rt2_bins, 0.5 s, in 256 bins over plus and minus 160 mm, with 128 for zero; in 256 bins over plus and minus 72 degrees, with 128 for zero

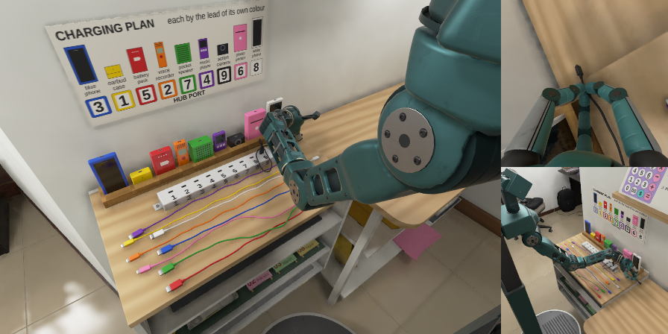R 603 -316 18, 25 -54 -81, -35 73 -59, 1, tips 0 -7 152, 8 5 153, -8 5 153. Base. Camera 10 283 592, 61 -42 -67, -55 -83 1

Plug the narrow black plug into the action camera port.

0 128 128 128 128 128 128 255 128 134 126 121 124 124 135 123 124 128 128 128
